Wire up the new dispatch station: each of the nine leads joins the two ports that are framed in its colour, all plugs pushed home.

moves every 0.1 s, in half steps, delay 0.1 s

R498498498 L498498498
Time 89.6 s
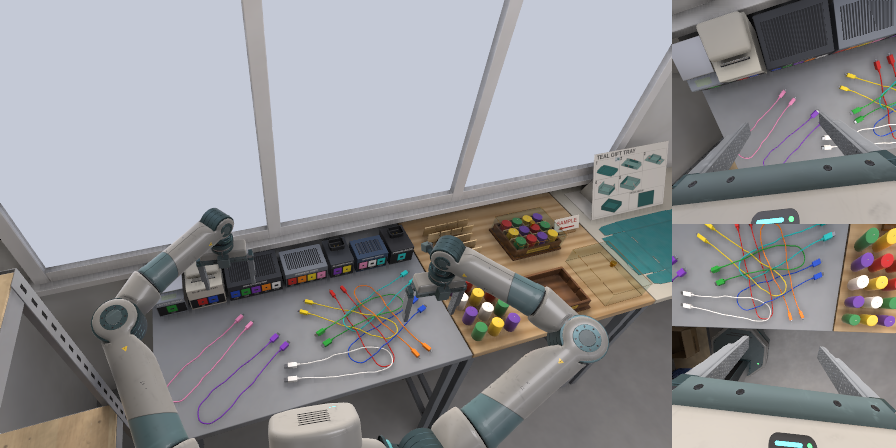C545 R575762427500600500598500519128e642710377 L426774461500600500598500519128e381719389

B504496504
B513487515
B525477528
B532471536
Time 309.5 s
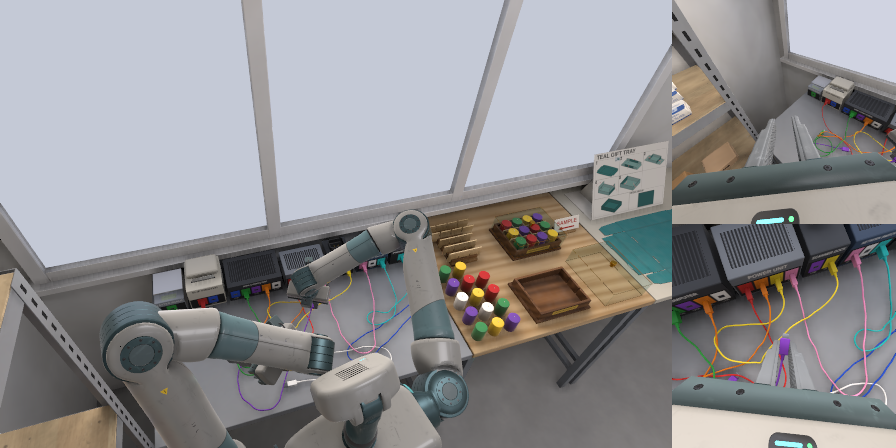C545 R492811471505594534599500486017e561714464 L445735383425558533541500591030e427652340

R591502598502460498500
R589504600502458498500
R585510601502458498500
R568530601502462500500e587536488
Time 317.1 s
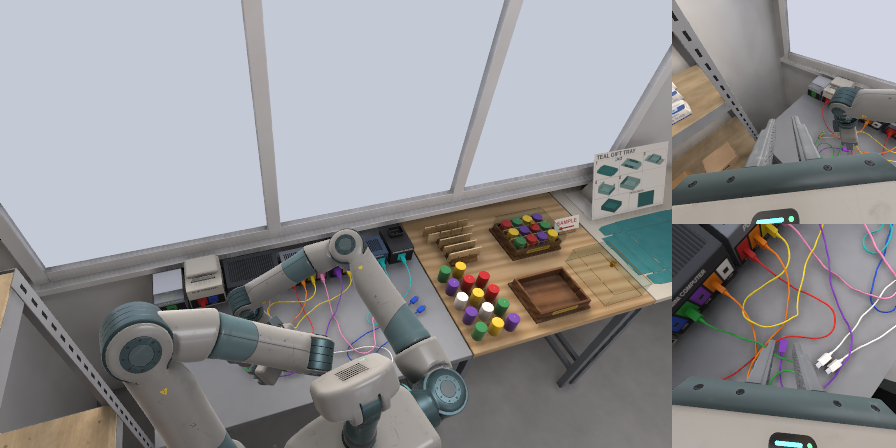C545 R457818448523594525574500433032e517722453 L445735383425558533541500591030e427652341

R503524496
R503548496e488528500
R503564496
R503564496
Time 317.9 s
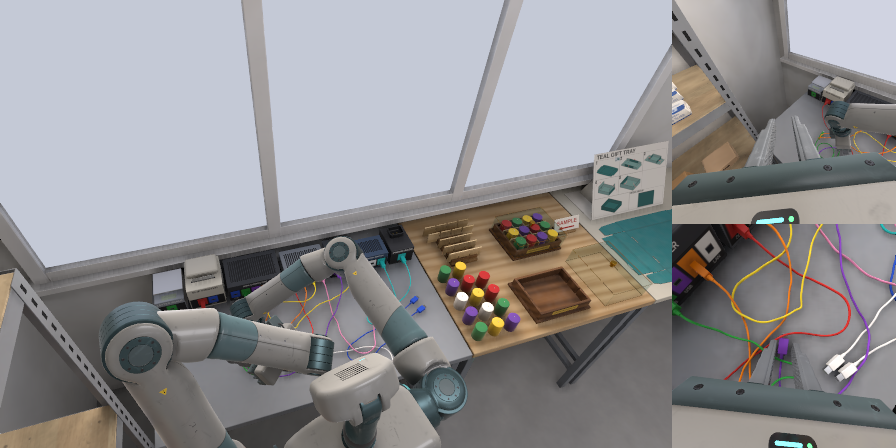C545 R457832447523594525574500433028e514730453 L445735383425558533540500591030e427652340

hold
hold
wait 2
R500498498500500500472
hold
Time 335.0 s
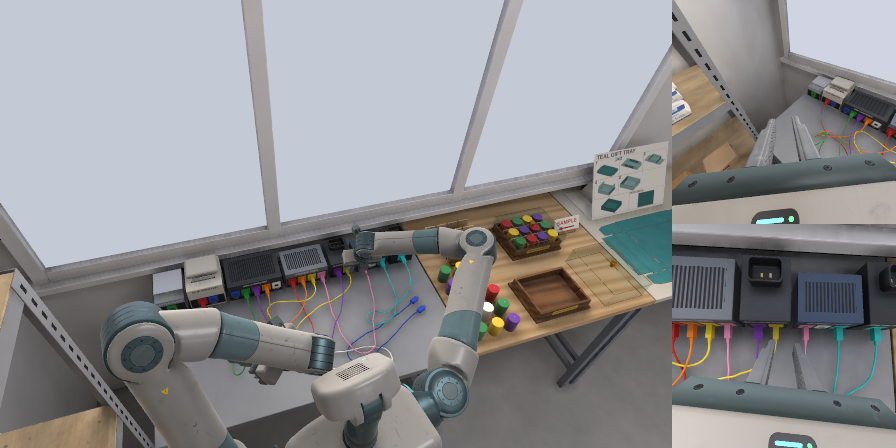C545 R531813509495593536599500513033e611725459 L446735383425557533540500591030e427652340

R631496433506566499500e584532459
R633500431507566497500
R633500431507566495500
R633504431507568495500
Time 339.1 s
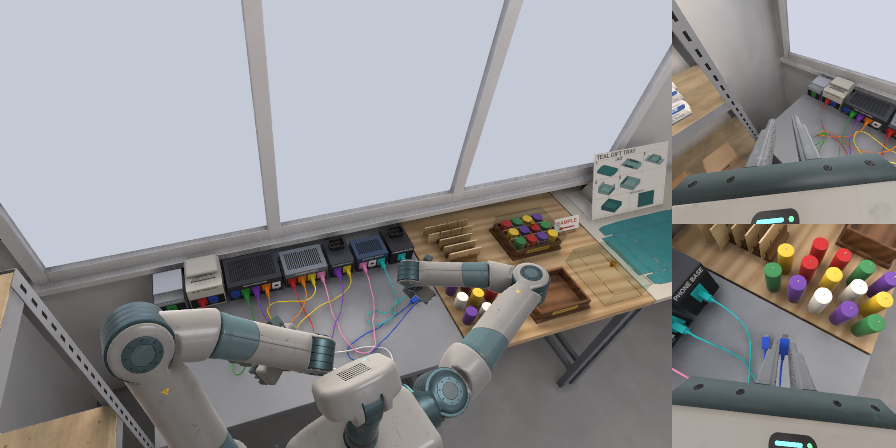C545 R588811479537588530562501421017e645739438 L446735383425557533540500591030e426652340

R453358480502486502500e483444507
R443362476503478509500e490450500
R438366471506470513500e495452493
R434368471508462515500
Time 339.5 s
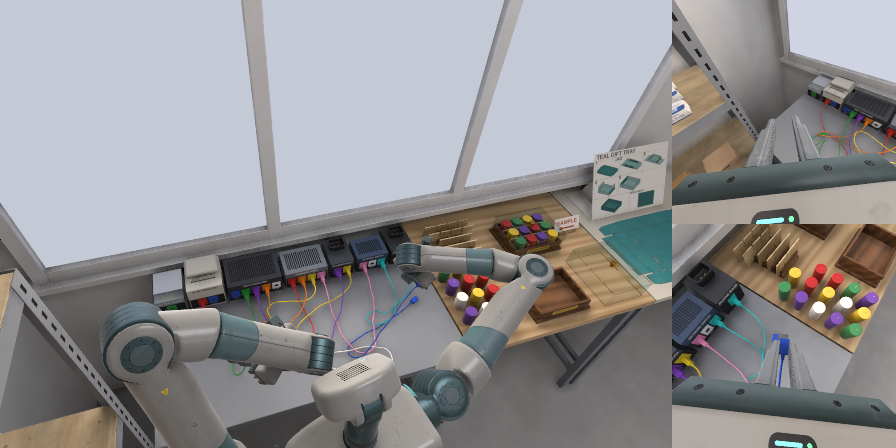C545 R580786476531589535570504428017e643730439 L445735383425557533540500591030e426652340

R432368470510458516500
R432368470510458512500
R432370470512460510500e485444493
R432370470516462513500e486444489
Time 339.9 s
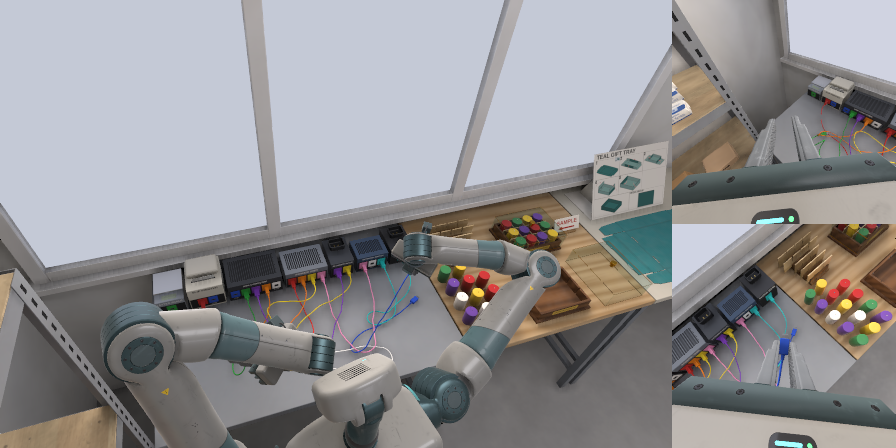C545 R568762471512588546585515449017e642722437 L446735383425557533540500591030e426652341

R432370470519464517500e494452485
R432368470523464522500e501462482
R432368470526464525500e503468480
R432370470528464525500e505474483
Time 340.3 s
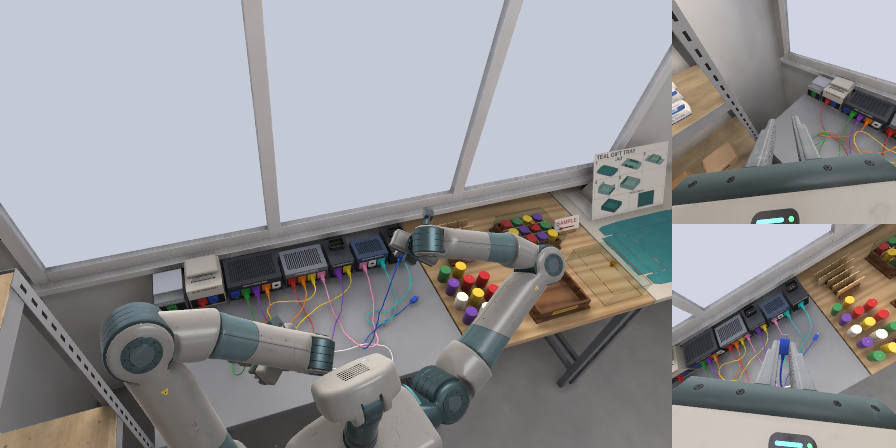C545 R555738466491582557591530472017e641712434 L445735383425557533540500591030e426652340

R432368470532464526500e503476484
R430368470535464524500e502478486
R430368468539464521500e500478488
R432370468541466519500e495478491
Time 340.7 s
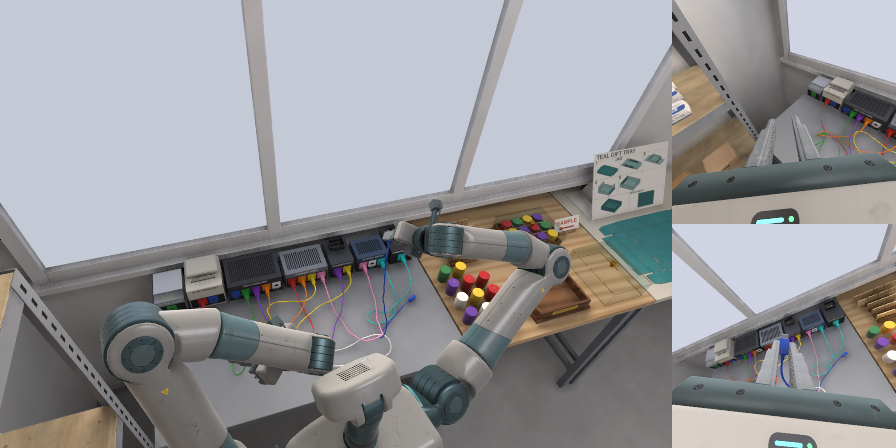C545 R543714460465566567589546501017e641707431 L446735383425557533540500591030e426652341

R432368470544468517500e493476493
R432368470544470515500e487472496
R432368470544470513500e484474499
R430368468545472512500e479472505
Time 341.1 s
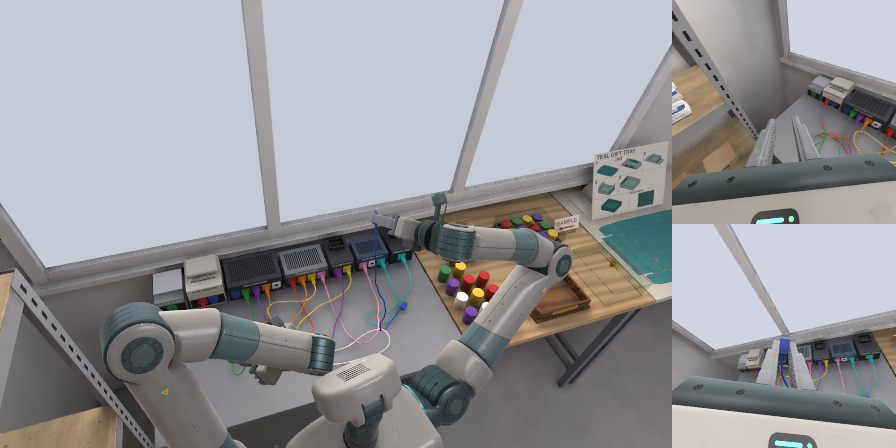C545 R531691455445542572580551531017e639702430 L446735383425557533540500591030e426652341

R430368468547472512500e476476508
R430368468555472513500e480484509
R432368470559470512500e482492511
R432370470559472512500e477490514
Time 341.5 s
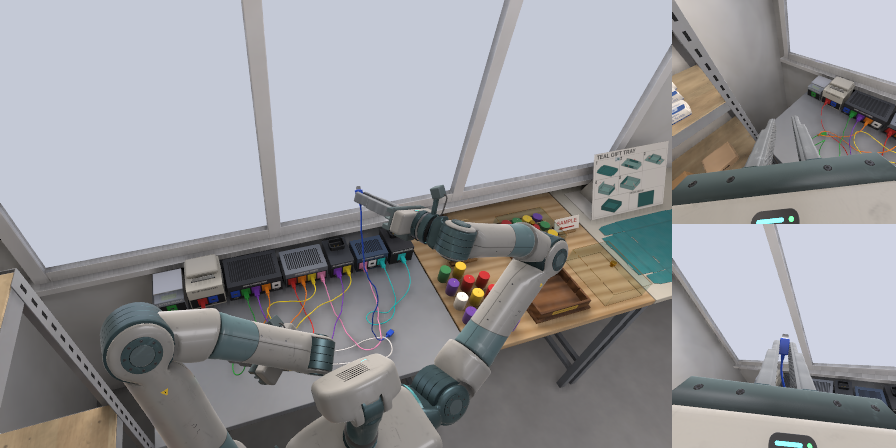C545 R517664449428512569567540563017e634696431 L445735383425557533540500591030e426652341

R432368470555476511500e467480517
R432368468547482510500e455468517
R430368468539486509500e443456513
R430370468531488507500e436448510
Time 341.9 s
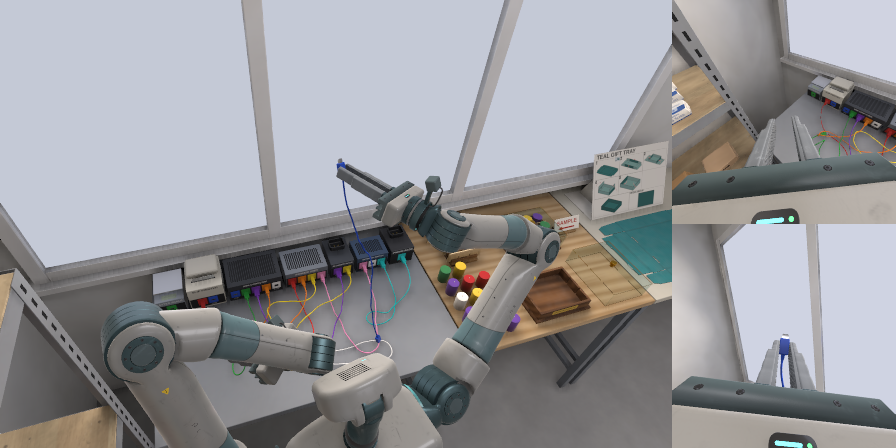C545 R507643445421490560557524579017e629692433 L446735383425557533540500591030e427652341

R430370468525492506500e429440502
R434374471519494505500e424436495
R440382472513496506500e425436488
R453406478
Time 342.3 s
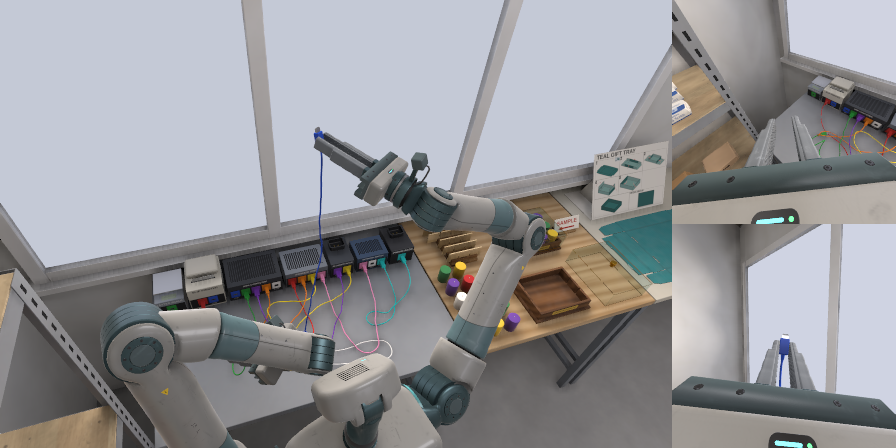C545 R494620440418479553552513585017e616681433 L446735383425557533540500591030e427652341

R466434482
R483466491
hold
hold
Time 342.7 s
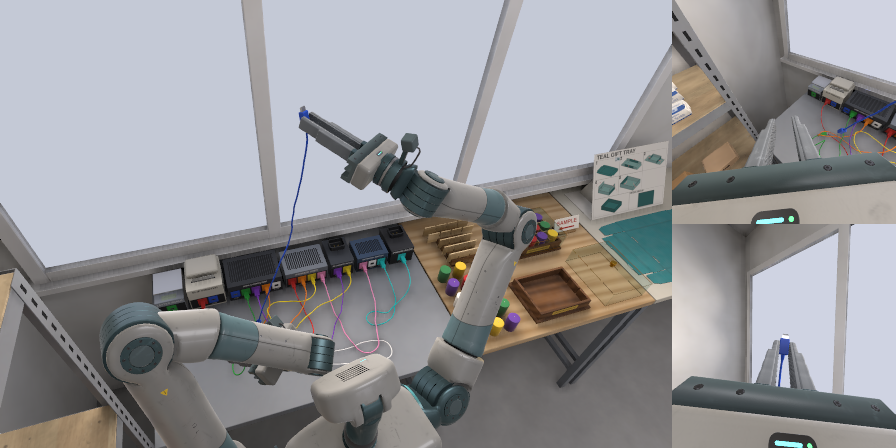C545 R488609437418477552551512585017e607673430 L445735383425557533540500591030e427652341

R501498496
hold
hold
hold
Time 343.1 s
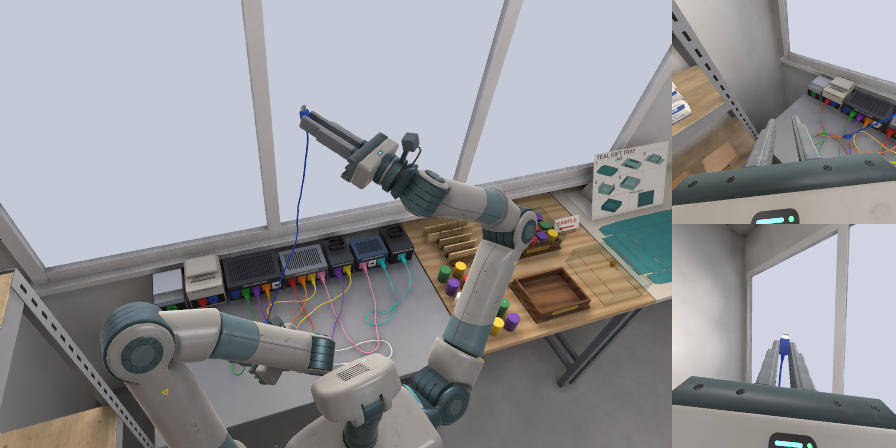C545 R489609438418476552551513585017e607673430 L446735383425557533541500591030e427652341

R499500494
R499500494
hold
hold
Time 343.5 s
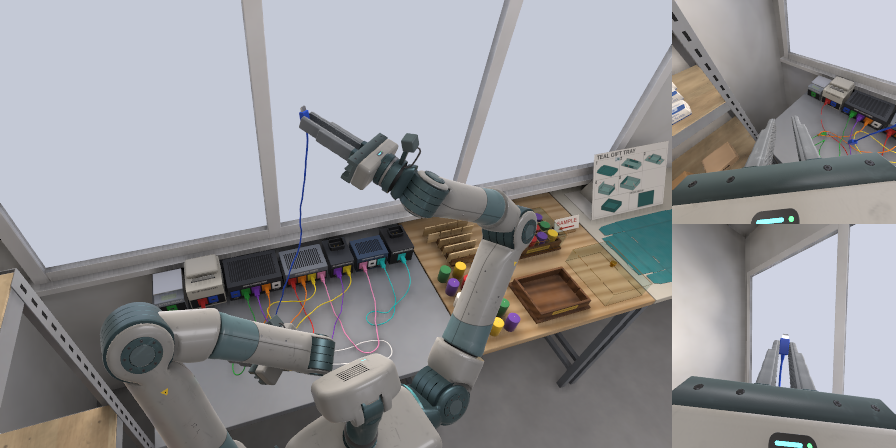C545 R489609437418476552551513585017e607673430 L446735383425557533541500591030e427652341

hold
hold
hold
hold
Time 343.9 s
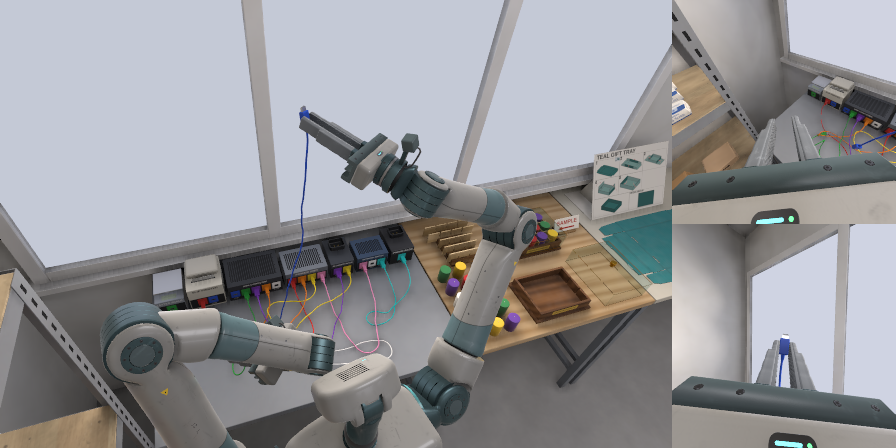C545 R489609437418476552551513585017e607673430 L445735383425557533541500591030e427652341

hold
hold
hold
hold
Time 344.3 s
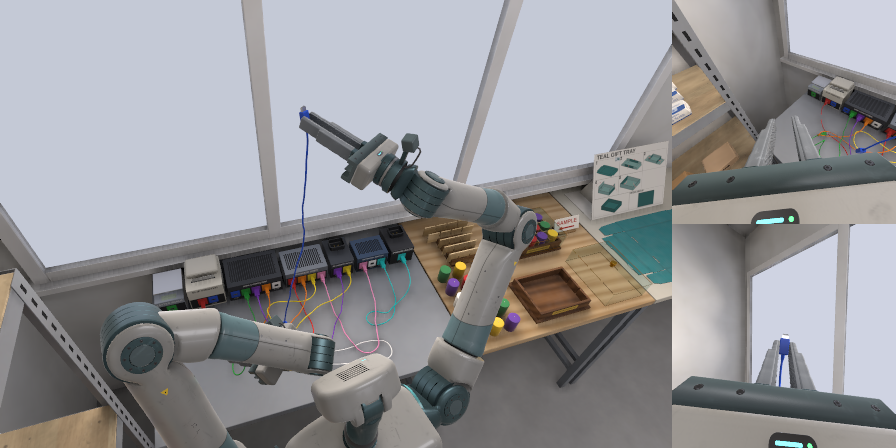C545 R489609437418476552551513585017e607673430 L446735383425557533541500591030e427652341

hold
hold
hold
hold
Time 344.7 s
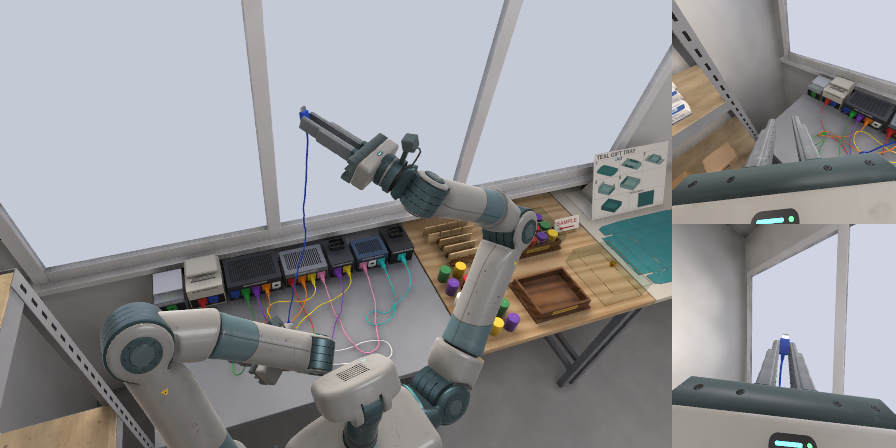C545 R489609437418476552551513585017e607673430 L446735383425557533541500591030e427652341

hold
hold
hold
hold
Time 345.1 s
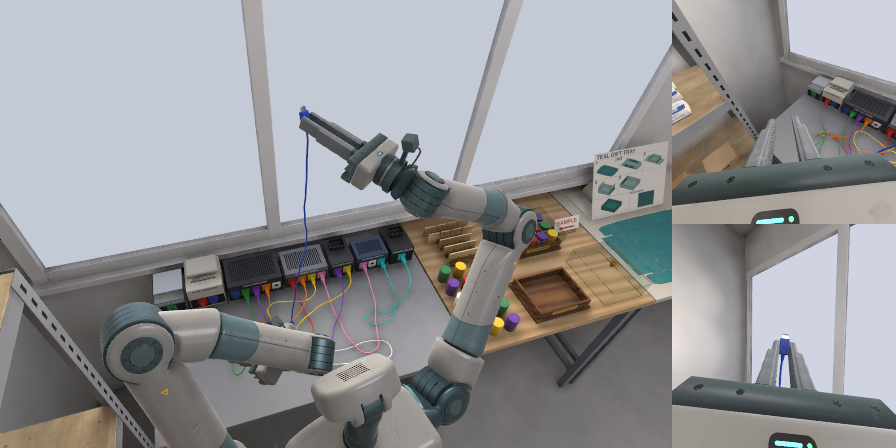C545 R489609437418476552551513585017e607673430 L446735383425557533541500591030e427652341

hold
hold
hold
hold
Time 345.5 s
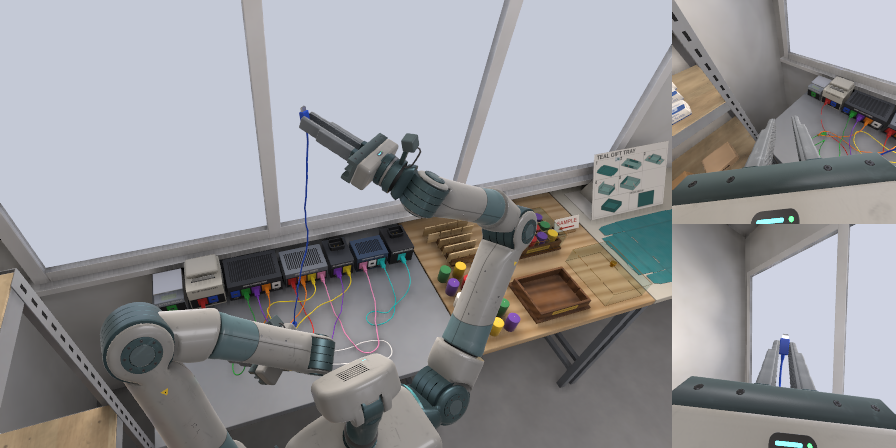C545 R489609437418476552551513585017e607673430 L446735383425557533541500591030e427652341

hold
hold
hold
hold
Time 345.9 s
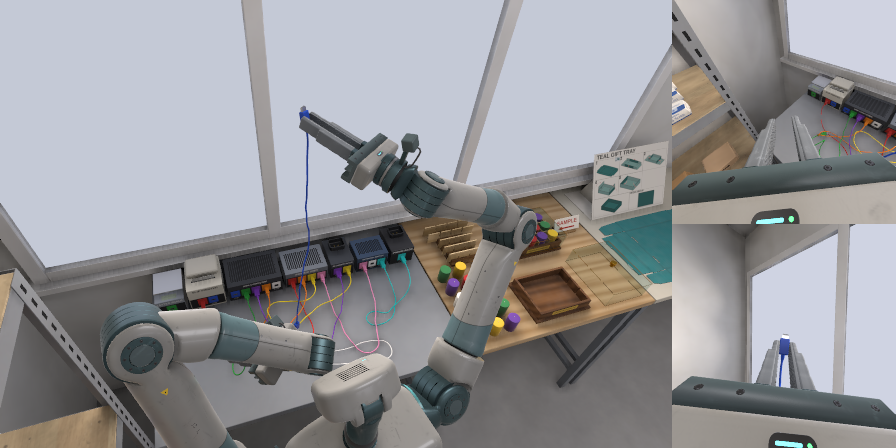C545 R489609437418476552551513585017e607673430 L446735383425557533541500591030e427652341

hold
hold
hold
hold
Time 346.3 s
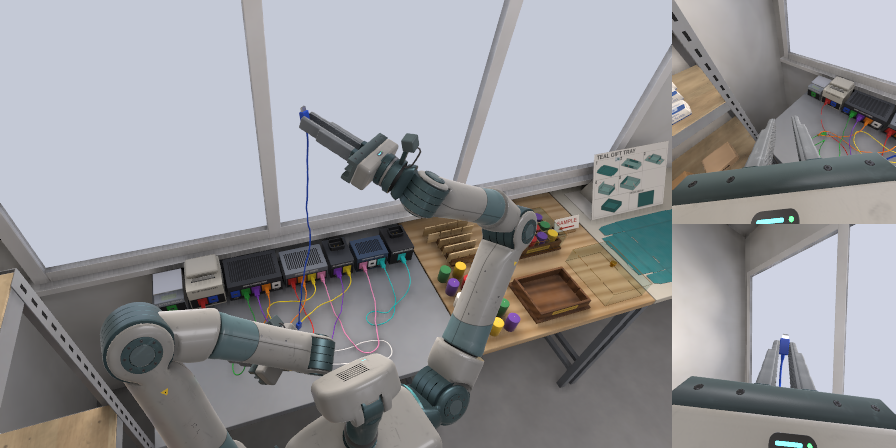C545 R489609437418476552551513585017e607673430 L446735383425557533541500591030e427652341

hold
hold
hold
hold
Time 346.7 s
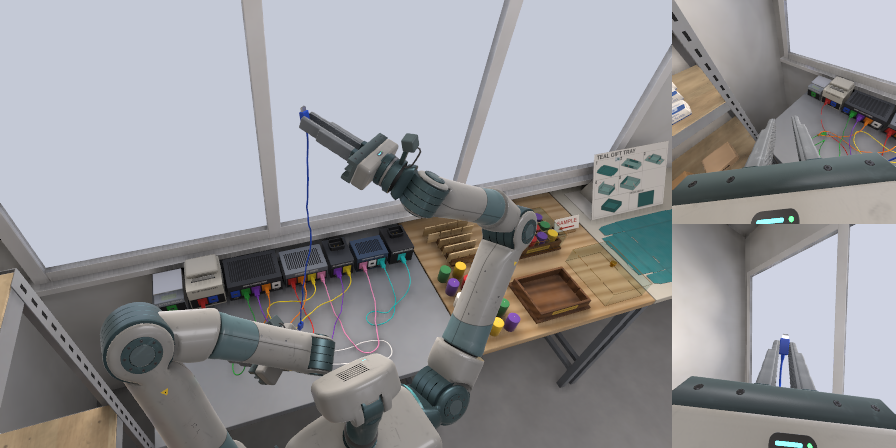C545 R489609437418476552551513585017e607673430 L446735383425557533541500591030e427652341

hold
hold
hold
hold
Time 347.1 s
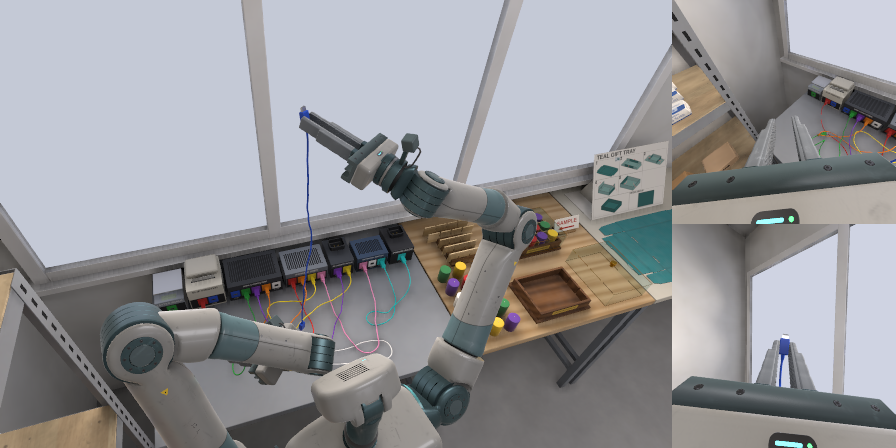C545 R489609437418476552551513585017e607673430 L446735383425557533541500591030e427652341

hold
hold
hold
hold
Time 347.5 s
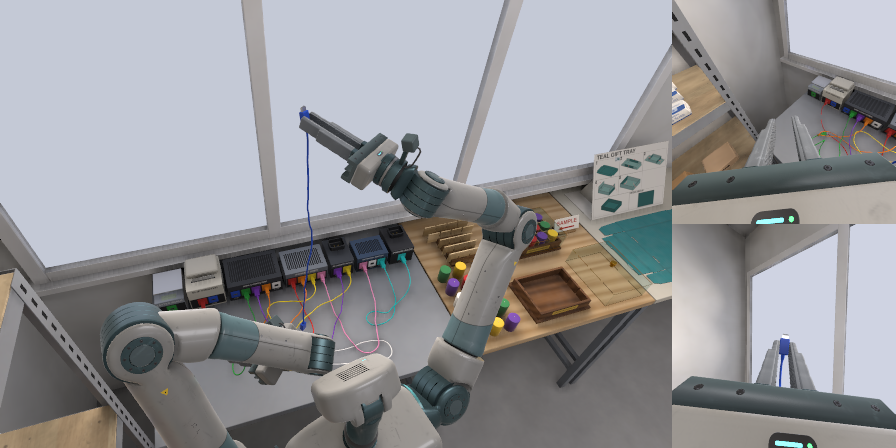C545 R489609437418476552551513585017e607673430 L446735383425557533541500591030e427652341

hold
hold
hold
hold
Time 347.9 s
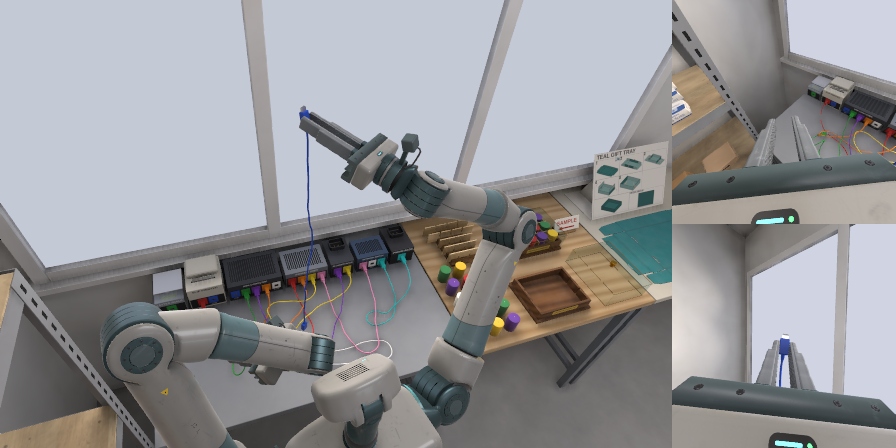C545 R489609437418476552551513585017e607673430 L446735383425557533541500591030e427652341

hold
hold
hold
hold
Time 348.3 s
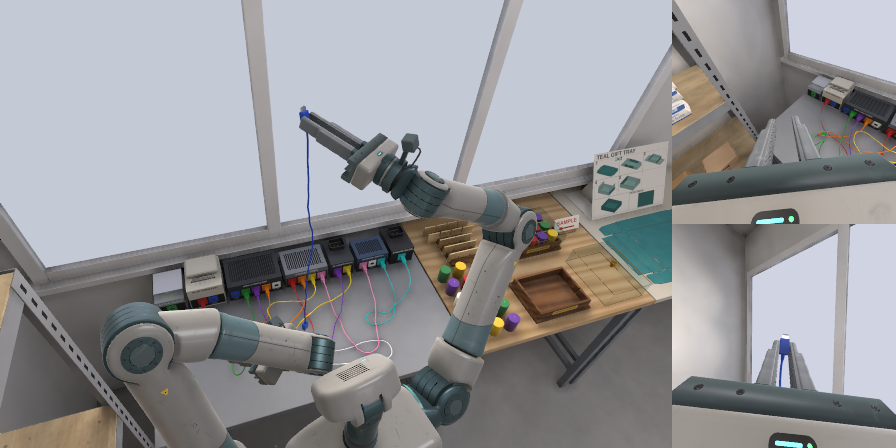C545 R489609437418476552551513585017e607673430 L446735383425557533541500591030e427652341

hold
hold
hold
R483504495
